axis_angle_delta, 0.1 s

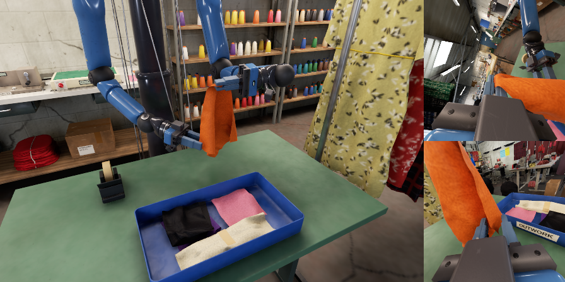R 453 26 146, 73 66 -17, 67 -74 0, 31. L 457 92 342, -17 -98 -7, -12 9 -99, 6. Base. Camera 1112 -232 548, -79 36 -49, 42 91 -1

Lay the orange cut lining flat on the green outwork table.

right position: -0.1 -0.1 0.1; gripper: 2.6
left gripper: 0.5
base: 0.0 0.0 0.0
